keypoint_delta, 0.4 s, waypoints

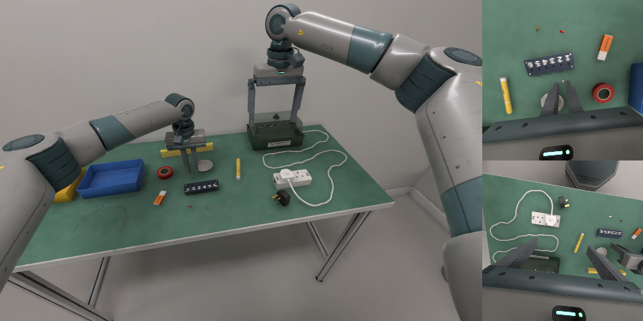R 102 318 576, 0 100 0, -98 0 -18, 128. L -186 528 561, 0 100 0, -98 0 -19, 18. Camera 583, 0 65 76, 100 0 0

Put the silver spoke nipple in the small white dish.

R500500500500500500500500500 L500509500500500500500500500
